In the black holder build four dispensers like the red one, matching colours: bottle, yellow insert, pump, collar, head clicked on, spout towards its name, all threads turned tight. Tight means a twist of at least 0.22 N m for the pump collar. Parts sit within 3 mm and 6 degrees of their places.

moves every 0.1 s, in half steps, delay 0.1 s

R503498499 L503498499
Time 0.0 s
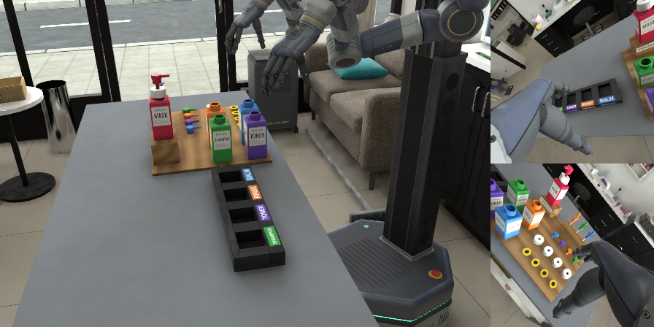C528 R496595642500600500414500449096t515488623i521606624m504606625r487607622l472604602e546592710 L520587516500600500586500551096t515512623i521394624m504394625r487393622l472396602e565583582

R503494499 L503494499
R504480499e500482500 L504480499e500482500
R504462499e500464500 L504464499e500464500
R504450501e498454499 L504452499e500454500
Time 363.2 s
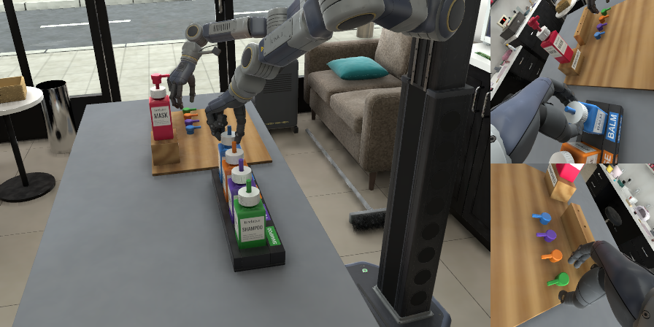C528 R440640639500600500447500415053t515513624i524581625m506581625r490540566l478539559e524578646 L484617513500600500577500436034t515478624i523428625m506430625r491460558l479460553e538525437

L502500498500542500500t500486497i500508499m500506499r499499499e518580463
L504500498500550500500t500488498i500507499m500504499l500499499e526620455
L504500498500556500500r499498499e519626475
L504500498500560500500m500505498e508614498
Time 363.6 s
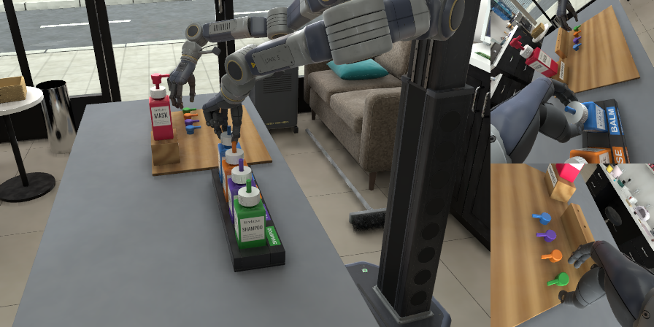C528 R440640639500600500447500415053t515513624i524581625m506581625r490540566l478539559e524578646 L484617512500600500551500414034t515478624i524428625m506430625r490459556l478459551e541538432

L502500500500574500500t500487497i499508498
L502502500500592502500i499507499
L502502500500600502500e445524559
L502500498500600500500t501485497i499508499m500506499
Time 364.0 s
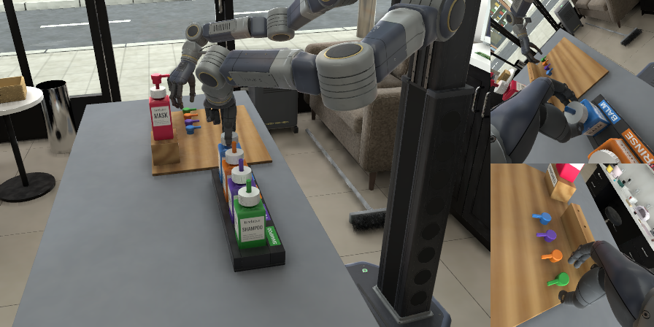C528 R440640639500600500447500415053t515513624i524581625m506581625r490540566l478539559e524578646 L484617512500600500494500400034t515478624i524428625m506430625r490457556l478458551e539557436

L504500498498600500500t501484496i499509498m500507498e432492583
L504500498498602502500t501482496i499511498m500508498e436482589
L504500498500602502500e442474593
L504500498500596500500
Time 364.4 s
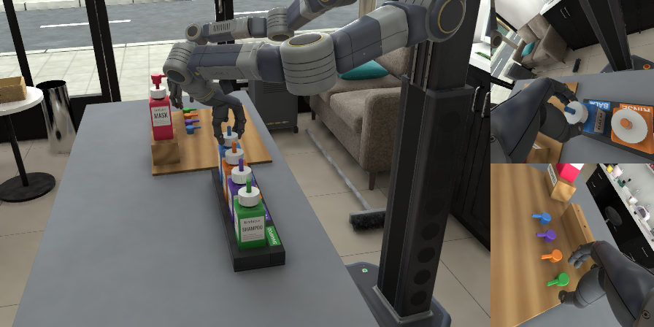C528 R440640639500600500447500415053t515513624i524581625m506581625r490540566l478539559e524578646 L484617513500600500427500432034t515478624i524428625m506430625r490457556l478458551e525556452

L502498496498562500500
hold
Lt501487497i499507498m500505498
Lt501488497
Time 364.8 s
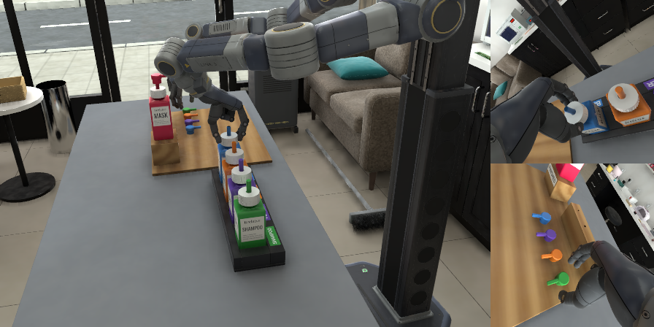C528 R440640639500600500447500415053t515513624i524581625m506581625r490540566l478539559e525578646 L484617513500600500407500462034t515478624i524428626m506430625r490457556l478458551e519553464

hold
Lm500504499
hold
Lt500493499i499504499m500502499
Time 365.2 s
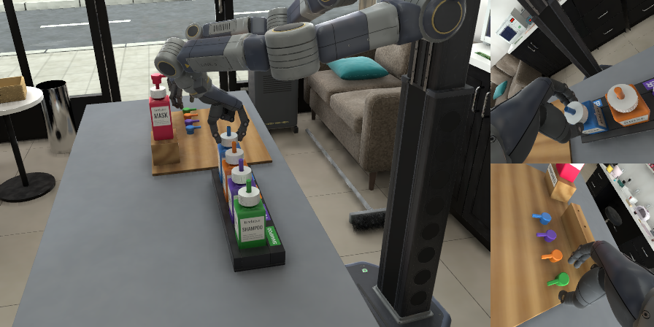C528 R440640639500600500447500415053t515513624i524581625m506581625r490540566l478539559e525578646 L484617512500600500408500462034t515478624i524428625m506430625r490457556l478458551e519553464

L504498498500494500500t500499500i500501500m500501500
L504496498500480500500t500502500i500499500m500499500e505496486
L504496498502462502500t500502500i500497500m500498500
L502498498502442502500t500503500i500496500m500496500
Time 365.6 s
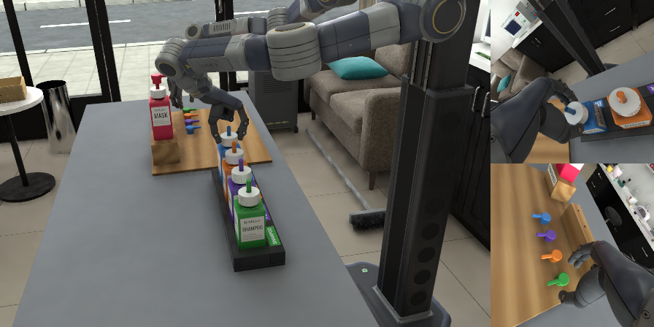C528 R440640639500600500447500415053t515513624i524581625m506581625r490540566l478539559e525578646 L484617512500600500412500453038t515481624i524427625m506428625r490457556l478458551e520553463

L502500498500420500500t500504500i500496500m500494500r500501502l500501501e537512432
L504500498500406500500i500497500r500501504l500501503
L504498498500400500500l500501503e560508417
L504498498502400500500r500501506l501501506e564500423
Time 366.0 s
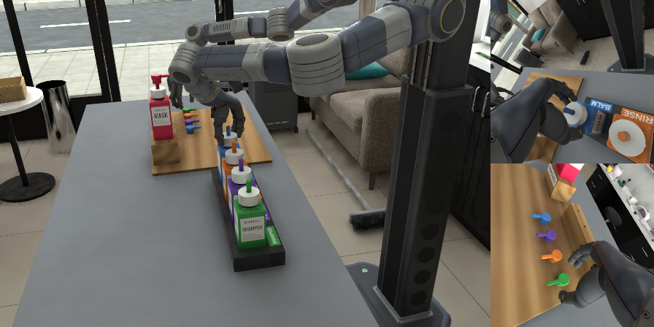C528 R440640639500600500447500415053t515513624i524581625m506581625r490540566l478539559e525578646 L484617512500600499456499410047t514484624i524423625m506423625r490459559l478459553e528555448

L502498498502400500500l501501504
L502498500502406500500r500501505l500500503e548472448
L502498500502418502500r500500502l500500502e528444467
L502500500500426502500r500500502
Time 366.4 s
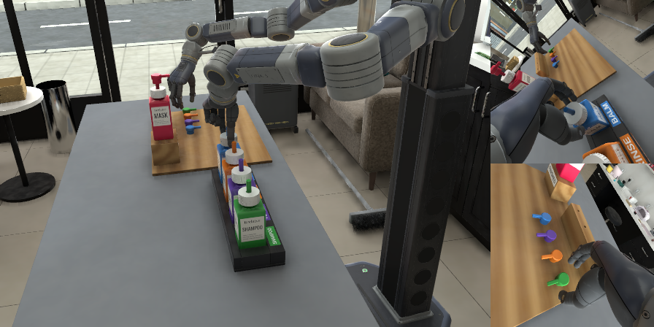C528 R440640639500600500447500415053t515513624i524581625m506581625r490540566l478539559e524578646 L484617512500600500526500403047t515485624i524422625m506422625r490460565l478460558e540552433

L502498500500434500500e498418500
L502498500502446500500e487418515
L502498500502454500500e481418529
L504498500502458500500
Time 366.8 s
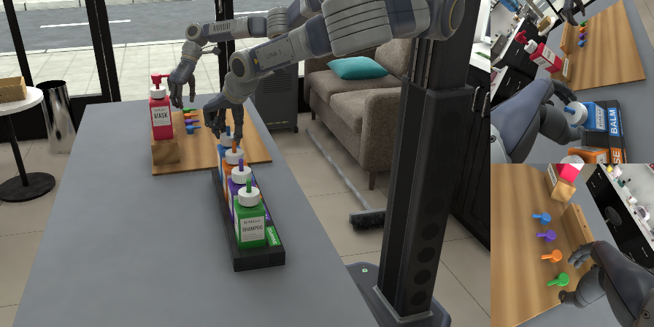C528 R440640639500600500447500415053t515513624i524581625m506581625r490540566l478539559e524578646 L484617512500600500565500424048t515485624i524422625m506422625r490460566l478460559e541535433

L504498500500456498500
L504500498500448498500
L502500498500438500500
L500498498502430502500e482552509
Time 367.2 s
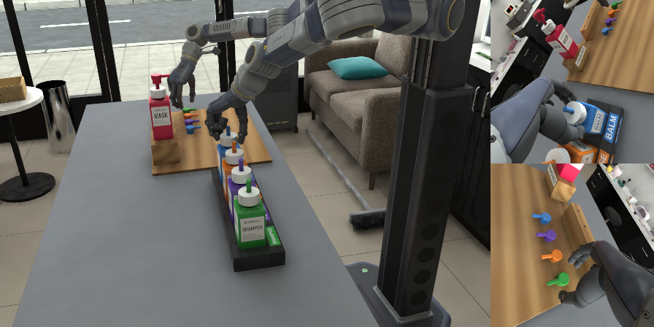C528 R440640639500600500447500415053t515513624i524581625m506581625r490540566l478539559e524578646 L484617512501600500588499452048t515485624i524422625m506422625r490460566l478460559e538529436

L500498500500418502500
L500498500500404502500e450546552
L502498502500398500500
L500498500500398500500e442532581
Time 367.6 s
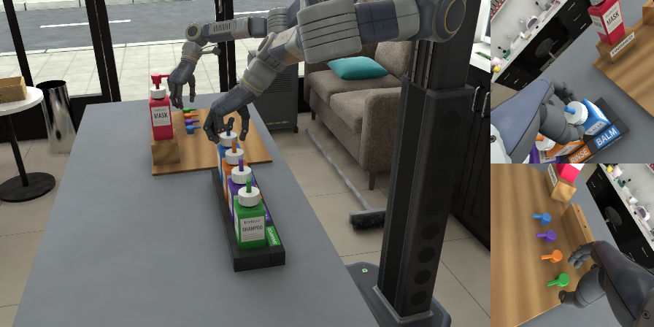C528 R440640639500600500447500415053t515513624i524581625m506581625r490540566l478539559e524578646 L484617512500600501599500515048t515485624i524422625m506422625r490460566l478460559e532540441

L502500498500400500500
L504500498498404500500e460536576
L506500498498436498500
hold
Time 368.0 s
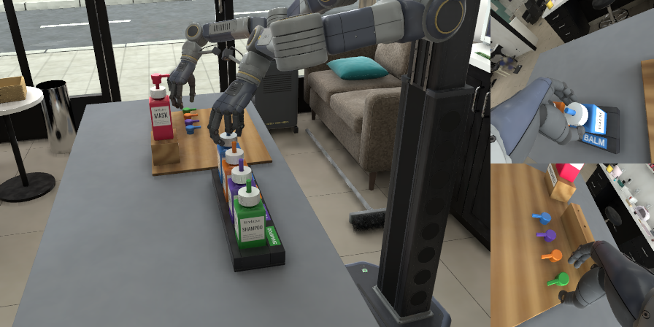C528 R440640639500600500447500415053t515513624i524581625m506581625r490540566l478539559e525578646 L484617513499600500566500575048t515485624i524422625m506422625r490460566l478460559e521548458

hold
L502500498500500500500
Lt500497500i500503500m501503500
L502500500500502500500t500495500i500505500m501505500
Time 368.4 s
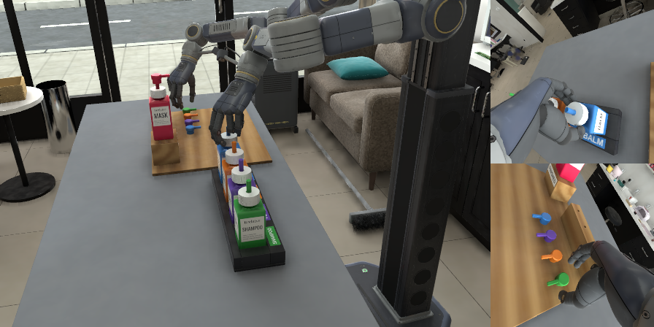C528 R440640639500600500447500415053t515513624i524581625m506581625r490540566l478539559e525578646 L484617512500600500562500579047t515485624i524422625m506422625r490460566l478460559e520549460

L502500500500506500500
L502500498500512500500t500496500i500504500m500505500
L504500498500518500500t500496500i500504500m500505500
L504500498502530500500t500501500i500501500m499500500e509488480
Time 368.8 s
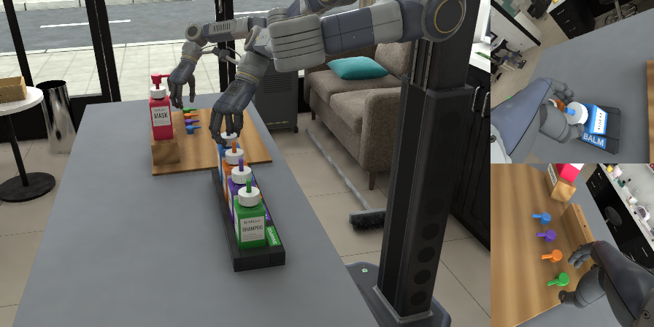C528 R440640639500600500447500415053t515513624i524581625m506581625r490540566l478539559e524578646 L484617512500600500567500574038t515480624i524427625m507428625r490460566l478460559e521549459

L504500498502546500500t500494499i499502500m500502499r500500499
L502500498500568500500t501486497i499505499m500505498r500500497l501500498e526472449
L502500500500588500500t501480495i499509498m500509497
L504500498500598500500t501482496r500500497l501499497e552464426
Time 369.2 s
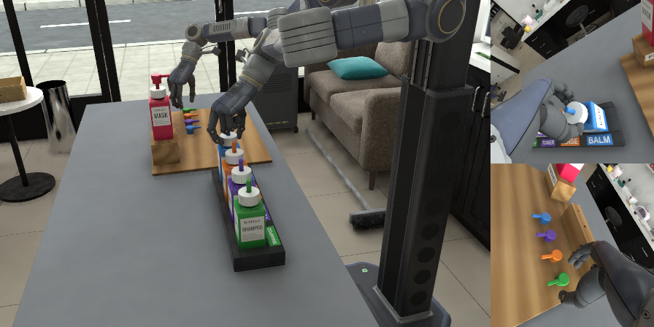C528 R440640639500600500447500415053t515513624i524581625m506581625r490540566l478539559e525578646 L484617513500600500591500541035t516478624i524428625m506428625r490460564l479460558e524545452

L504500498502598500500t500481496i499510498m500510497r500500497
L504500498502596500500l500500498e551456446
L504500500502592500500i499510498r500500497l500500498
L502500500502576500500
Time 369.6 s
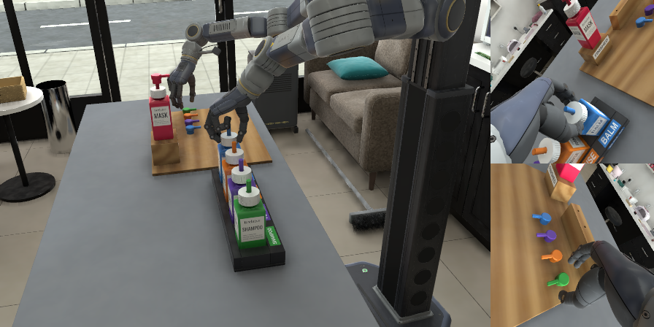C528 R440640639500600500447500415053t515513624i524581625m506581625r490540566l478539559e524578646 L484617512500600500595500469034t515478624i524428625m506429625r490460561l479460555e535536438

L502500498502554500500r500499497l500499498
L502500498500542500500
L502500500500538502500r500499498l500499498
L500500498500538502500e509526484
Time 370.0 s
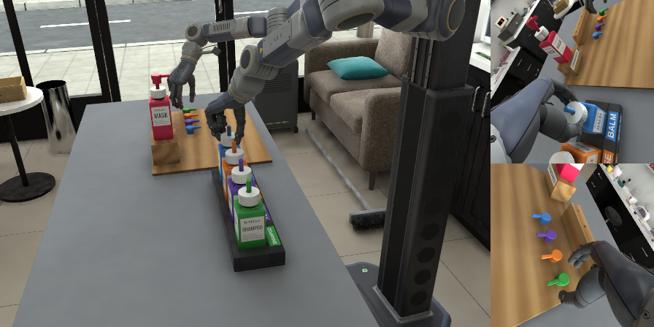C528 R440640639500600500447500415053t515513624i524581625m506581625r490540566l478539559e524578646 L484618512500600500575500434034t515478624i524429625m506429625r490459558l478459553e538525438

L502500498500544500500e518586465
L504500500500552500500r500499499l500500499e522624461
L504500500502558500500e519630479
L502500498502562500500e506612502
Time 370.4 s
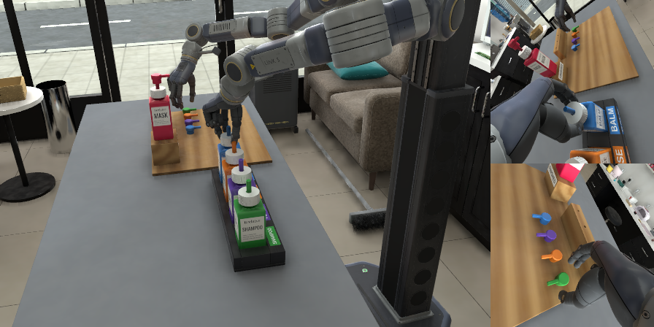C528 R440640639500600500447500415053t515513624i524581625m506581625r490540566l478539559e524578646 L484618512500600500549500413034t515478624i524429625m506429625r490458557l478458551e541539432

L502500498500578502500
L504500500498594502500
L504500500498600500500e441518563
L504500500500600500500
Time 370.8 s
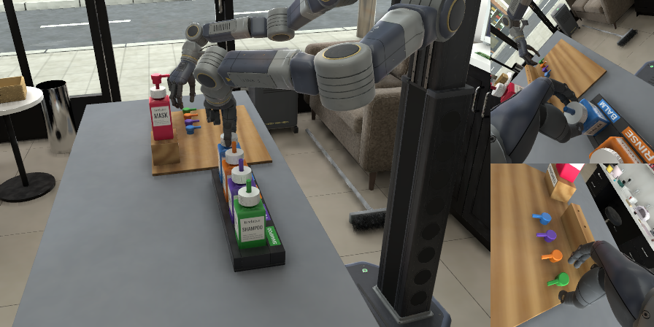C528 R440640639500600500447500415053t515513624i524581625m506581625r490540566l478539559e524578646 L484618512500600500490500401034t515478624i524429625m506429625r490458556l478458551e538557436

L502500498500600500500e434488583
L504500498500600500500
L504500498500600502500e444474593
L504500498500592502500
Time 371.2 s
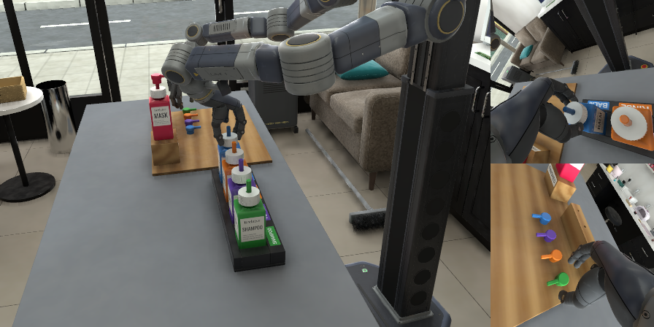C528 R440640639500600500447500415053t515513624i524581625m506581625r490540566l478539559e525578646 L484618513500600501425501434034t515478624i524429625m506429625r490458556l478458551e525556453

L502498498498556500500
hold
hold
hold
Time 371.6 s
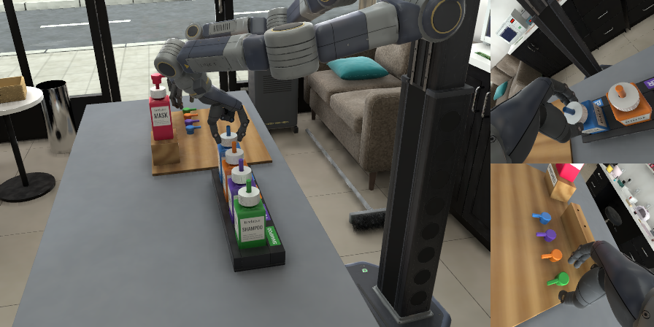C528 R440640639500600500447500415053t515513624i524581625m506581625r490540566l478539559e525578646 L484618513500600500407501462034t515478624i524429625m506429625r490458556l478458551e519553465

hold
hold
L504498498500494500500t501487497i499507498m500507498r500499499
L504496498500486500500t500496500i500502500m500502500r500499500
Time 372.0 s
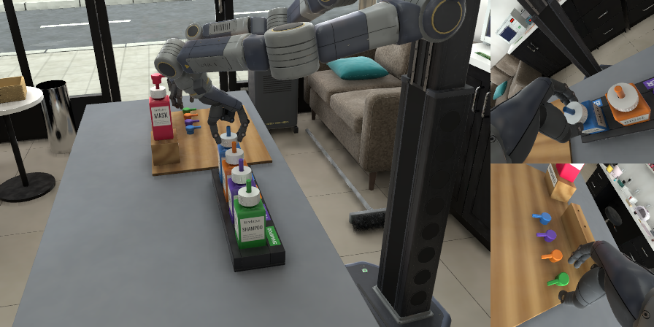C528 R440640639500600500447500415053t515513624i524581625m506581625r490540566l478539559e525578646 L484618513500600500408500462034t514478624i524429625m506429625r490458556l478458551e519553465

L504496498500470502500t500501500i500499500m500499500r500501500
L504498498500452502500t500502500i500498500m500498500r500501500e518500457
L504500498502430500500t501503500i500496500m500497500
L502498498502410500500t501504500i500495500m500496500r500500501
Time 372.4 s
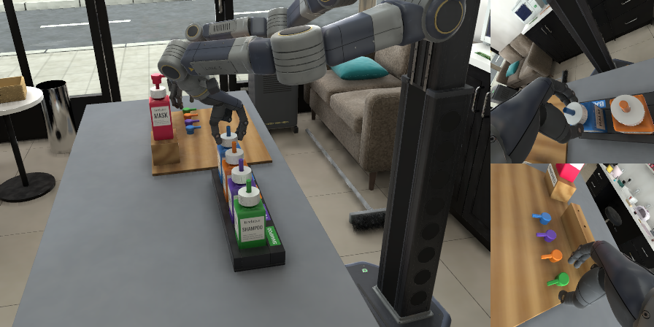C528 R440640639500600500447500415053t515513624i524581625m506581625r490540566l478539559e525578646 L484618513500600499422499437039t514481624i525427625m506427625r490458556l478458551e522554458

L502498498502400500500t501504500m500496500r500500503l500501501e558508415
L502498498500400500500i499497500m500497500r500501503l501502505
L504500498500400500500t500501500r500501507l501501504e559490431
L504500498502402500500
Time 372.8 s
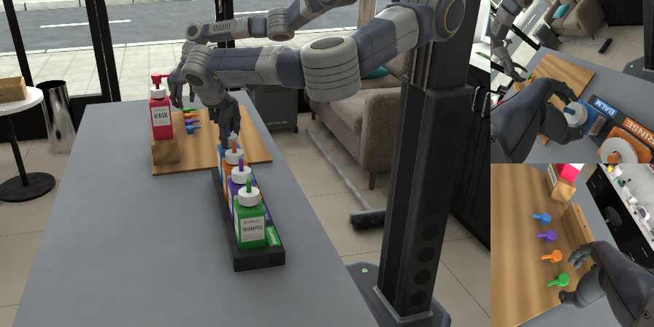C528 R440640639500600500447500415053t515513624i524581625m506581625r490540566l478539559e525578646 L484617512500600500484500401047t515485624i524422625m506422625r490459559l478460554e533555441

L502498498502412502500l501502503e538456458
L502498500500424502500r500500502l501502503e517434479
Re496498498 L502498500500432500500r500500502e500418496
L502498500502442500500l500500501
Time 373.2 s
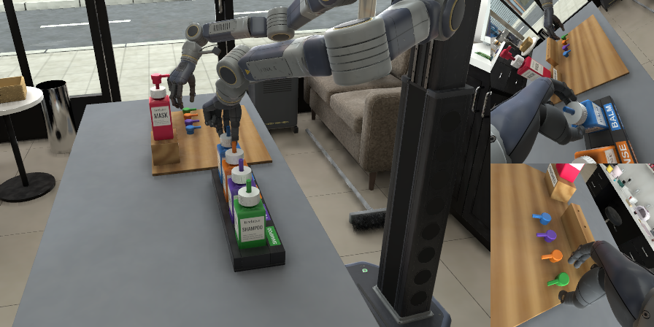C528 R440640639500600500447500415053t515513624i524581625m506581625r490540566l478539559e524578646 L484617512500600499546500411048t515485624i524422625m506422625r490459565l479462558e542546432

L502500500502452500500l500499501e483420525
L502496500502458500500
L504498498500458500500l500499501
L504500498500454498500
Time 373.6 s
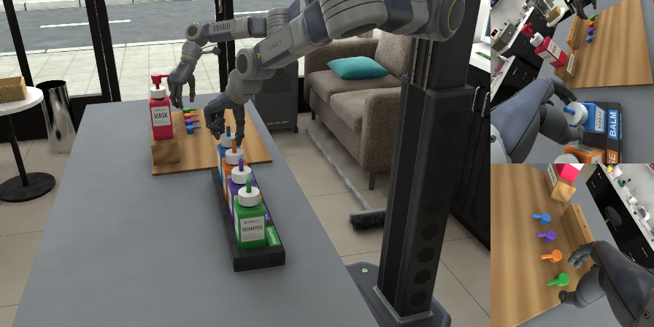C528 R440640639500600500447500415053t515513624i524581625m506581625r490540566l478539559e524578646 L484617512500600500574500432048t515485624i524422625m506422625r490459566l479461559e539528436

L502500500500442500500
L502500498502432500500e488552499
L500498500502424502500
L500498500500412502500e458546538
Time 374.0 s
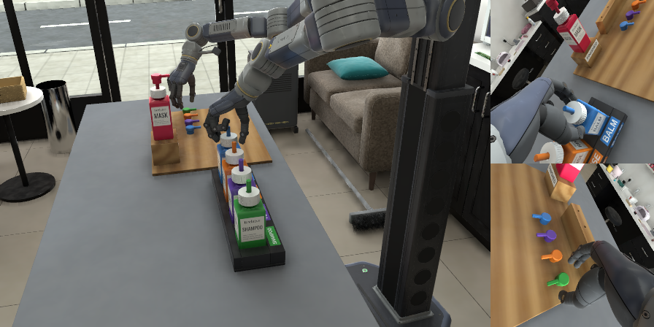C528 R440640639500600500447500415053t515513624i524581625m506581625r490540566l478539559e524578646 L484618512501600500596500471048t515485624i524422625m506422625r490459566l479461559e537534436

L500498500500402500500
L502498500500398500500e442536573
L502500500498398500500
L502500500498398498500e452534586
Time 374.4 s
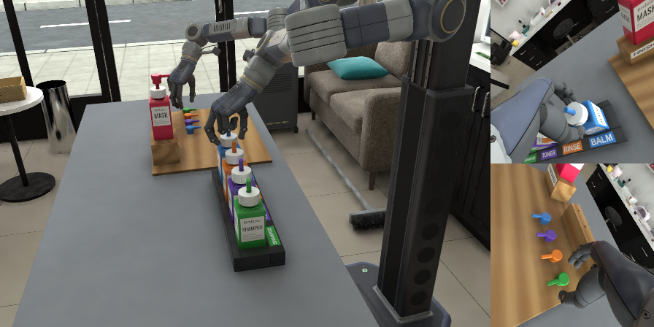C528 R440640639500600500447500415053t515513624i524581625m506581625r490540566l478539559e524578646 L484617512499600501591500542048t515485624i524422625m506422625r490459566l479461559e527543447

L506500498500418498500
L506500498500458500500
hold
hold
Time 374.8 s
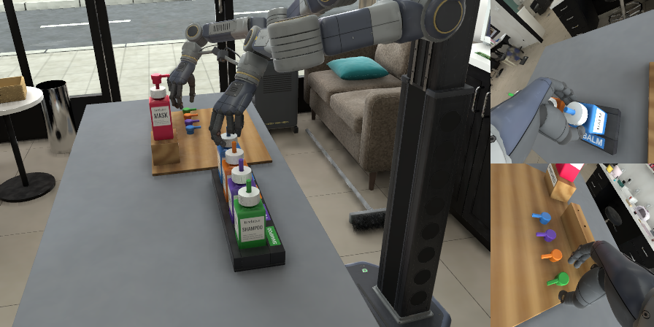C528 R440640639500600500447500415053t515513624i524581625m506581625r490540566l478539559e525578646 L484617512499600500562500579048t515485624i524422625m506422625r490459566l479461559e520549460

hold
L502500500500504498500t500495500i500505500m500505500
L502500500500508500500
L502498498500510500500t500495500i500505500m500505500
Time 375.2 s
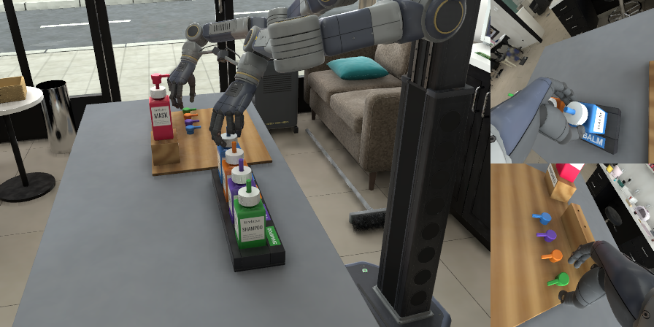C528 R440640639500600500447500415053t515513624i524581625m506581625r490540566l478539559e525578646 L484618513500600500563500577043t515483624i524424625m506425625r490459566l479461559e520549460

L502498498500516500500t500496500i500505500m500505500
L502500498500532500500t500499500i500505500m500505500
L504500498500550500500i500501500m500501500e516478467
L504500498500574500500t500488498i499504499m500504498r500500499l500500499
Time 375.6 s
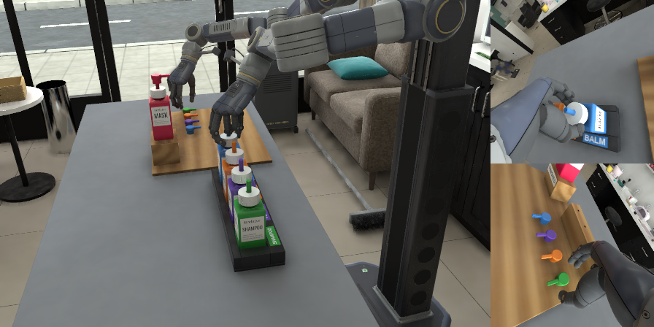C528 R440640639500600500447500415053t515513624i524581625m506581625r490540566l478539559e525578646 L484618512500600500577500564037t515481625i524429626m506429626r490459566l479461559e522548457

L504502498500596500500t501476494i499509498m500509497r500500497l500500497e546466426
L504502498502608500500t502469490i499514496m499514495
L504500498502608500500t502471491r500500497l501500497e559458431
L504500498502598500500t501471491i498516496m500515495r499500497
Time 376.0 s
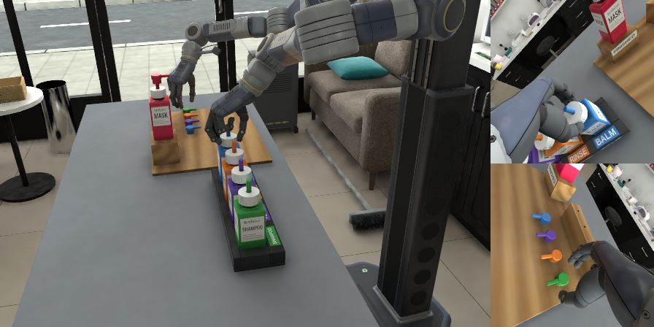C528 R440640639500600500447500415053t515513624i524581625m506581625r490540566l478539559e524578646 L484618512500600500600500498034t516477624i524428625m506429625r491459563l479461557e531541442

L504502500500588500500l501499498e527438483
L504502500502574500500m500515495r500500497l500500498e505414516
L502502498502556500500
L498500498502540500500r500499497l500500498
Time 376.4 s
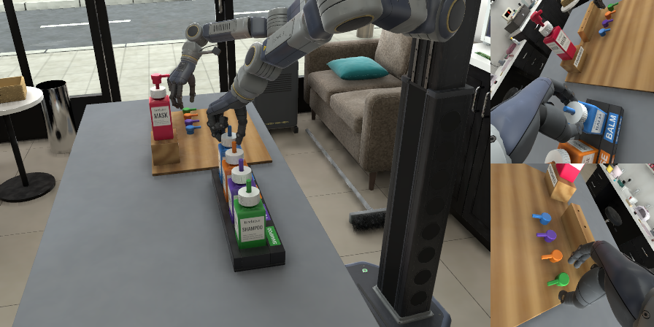C528 R440640639500600500447500415053t515513624i524581625m506581625r490540566l478539559e524578646 L484618512500600500580500440034t515478624i524429625m506429625r490459560l479460554e537526438

L498500498500534500500e502514492
L500500498500534500500t502472492m500514496r500499498l500499498
L504500498500536500500t501480495i499511498m500510497r500499498e520594455
L504500500500540500500l500499499e522606461
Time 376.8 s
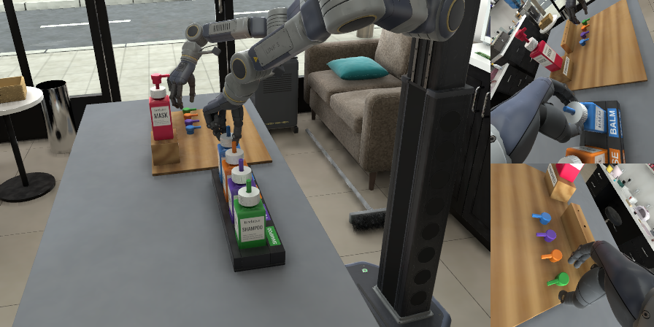C528 R440640639500600500447500415053t515513624i524581625m506581625r490540566l478539559e524578646 L484618512500600500562500421034t515478624i524429625m506429625r490458557l479460552e538526437

L502500500500556500500t501479495r499499499l500499499e515628481
L502500500500572500500t501477494i499512497m499511496e506632502
L504500500502566502500t501479495m499510497l500499500
L504500500502536502500t501477494m500511496
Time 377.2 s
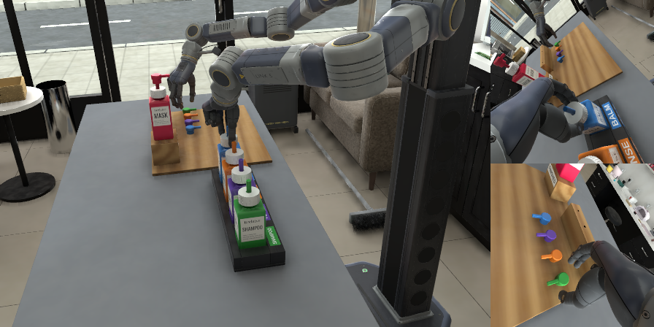C528 R440640639500600500447500415053t515513624i524581625m506581625r490540566l478539559e524578646 L484618513500600501523500403034t515478624i524429625m506429625r490458556l478459551e541552432

L504500498500512500500
Lt501479495i498511498m500510497
hold
hold
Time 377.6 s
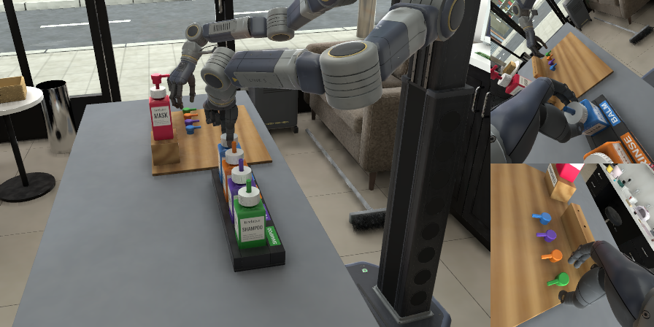C528 R440640639500600500447500415053t515513624i524581625m506581625r490540566l478539559e524578646 L484618512500600501513501401034t515479624i524429626m506429625r489457556l478458551e540556434

hold
L502502498
hold
L502502498t501477494i499512497
Lt502474493i499513496m500512496
Lt502471491i498515496m500514495
Lt502470491i498515496
L504502498500510500500
L504502498500524502500
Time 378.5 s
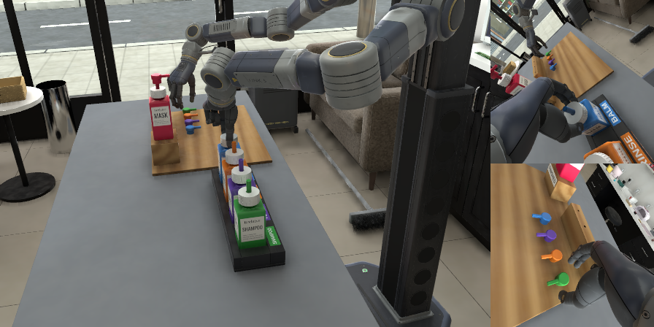C528 R440640639500600500447500415053t515513624i524581625m506581625r490540566l478539559e524578646 L484618512500600501512501401034t515478624i524429625m507429625r489457556l478458551e540556434

L502502498500532502500
L502502498500532500500
L504502498500532500500
L504502498500532500500
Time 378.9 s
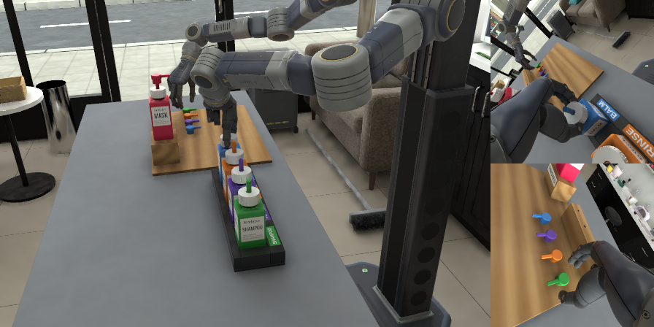C528 R440640639500600500447500415053t515513624i524581625m506581625r490540566l478539559e524578646 L484618512500600501490501401034t515478624i524429625m507430625r489457556l478458551e537558437

L504502498500532500500
L504502498500534500500e475496527
L504502498500534500500
L504502498498532500500
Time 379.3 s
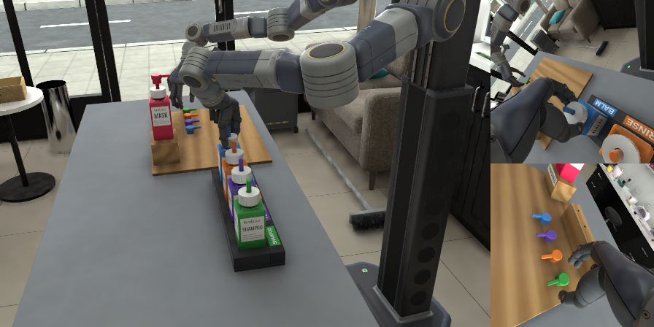C528 R440640639500600500447500415053t515513624i524581625m506581625r490540566l478539559e524578646 L484618512500600501466501406034t515478624i524429625m507430625r489457556l478458551e533558442

L504502498500532500500
L504502498500534500500
L504502496500528500500
L504502496500518500500
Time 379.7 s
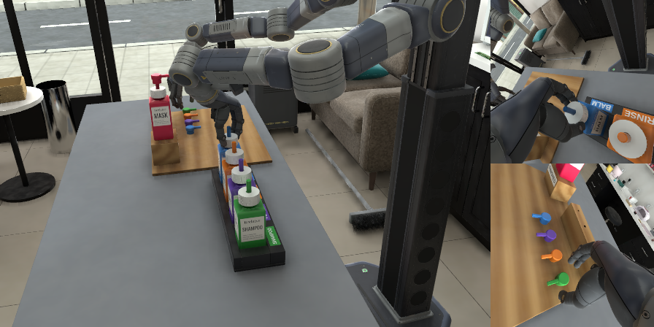C528 R440640639500600500447500415053t515513624i524581625m506581625r490540566l478539559e525578646 L484618513500600501446500416033t518478624i523429625m506431625r489457556l478458551e529558448

L504502496500514500500t497470490m500512496
L504502496500512500500
L504502498500512500500
L504502498500514500500e489492516
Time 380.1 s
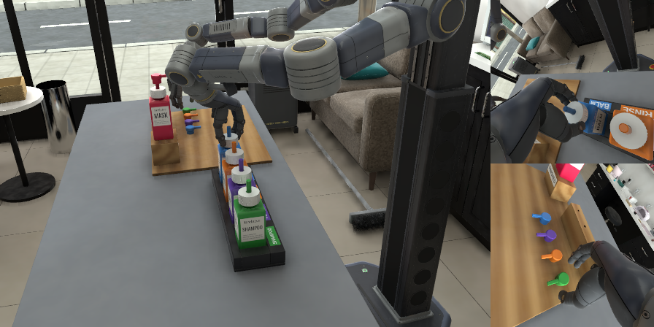C528 R440640639500600500447500415053t515513624i524581625m506581625r490540566l478539559e525578646 L484618513500600501439500421033t518478624i523429625m506431625r489457556l478458551e527558450

L504502496500520500500t495471491i499516496
L504502496498528500500
L504502496498526500500
L504502496500520500500t492471490
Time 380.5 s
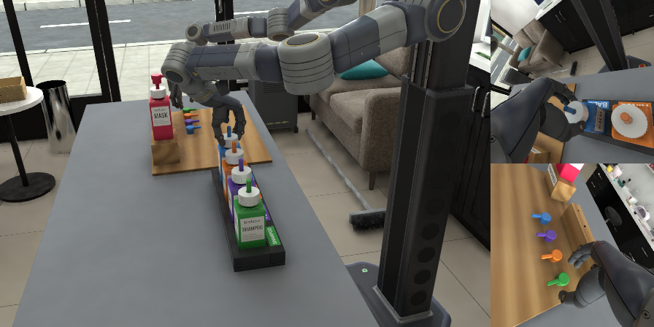C528 R440640639500600500447500415053t515513624i524581625m506581625r490540566l478539559e525578646 L484618513500600500428500431033t520478624i523428625m506431625r489457556l478458551e524556454

L504502496500516500500
L504502496500514500500
L504502496500514500500t490471490m500511496
L504502496500514500500
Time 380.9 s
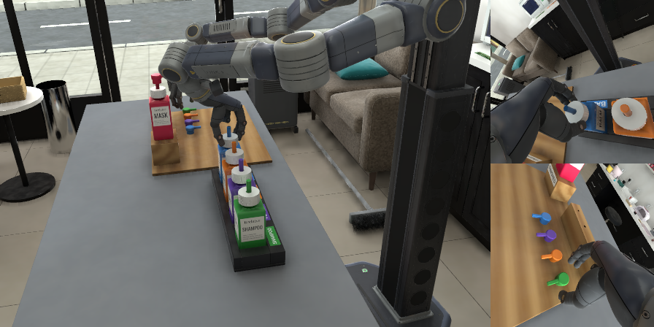C528 R440640639500600500447500415053t515513624i524581625m506581625r490540566l478539559e525578646 L484618513500600501423500437033t521478624i523428626m506431625r489457556l478458551e523556457

L504502496498514500500t488471490
L502498498500500500500
hold
L504500498
